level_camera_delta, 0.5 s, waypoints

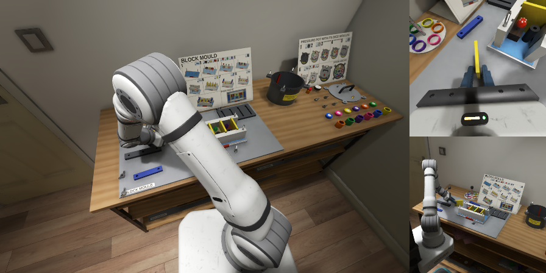R -176 617 508, 44 69 58, 81 -1 -59, 20. Base. Camera 678, 0 77 63, 100 0 0

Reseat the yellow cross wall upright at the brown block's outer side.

R508481512477501517500
